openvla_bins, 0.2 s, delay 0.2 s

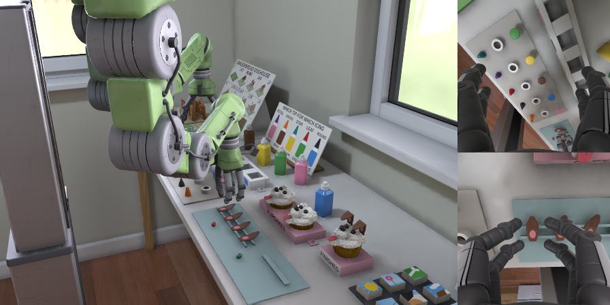R 3 121 1269, 3 93 37, 36 33 -87, 30, tips 18 -23 146, 18 23 147, -18 23 146, -18 -23 146. L -89 -117 1563, 2 93 37, 99 4 -15, 126, tips 18 74 147, 18 -74 147, -18 -74 147, -18 74 147. Base. Camera 639, -2 -93 -37

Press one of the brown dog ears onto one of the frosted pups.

128 130 129 128 128 128 61 128 128 128 128 128 128 128 128 128 128 128 128 128 128 128 128 128 128 255 128 128 128 128 128 128 128 128 128 128 128 128 128 128 128
